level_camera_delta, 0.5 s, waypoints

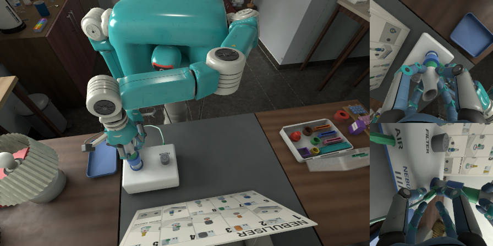R -177 577 337, 13 56 -82, -64 -59 -50, 29, tips 0 -21 123, 21 0 123, 0 21 123, -21 0 123. L -167 493 279, 1 100 -2, -100 1 -3, 24, tips 0 18 120, 20 0 121, 0 -19 121, -17 0 120. Base. Camera 696, 0 80 61, 100 0 0

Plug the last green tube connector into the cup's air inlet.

R488468512500497500524t500488500i512500500m500512500r488500500 L500501499501500499502t500502500i501500500m500499500r498500500 B500500500
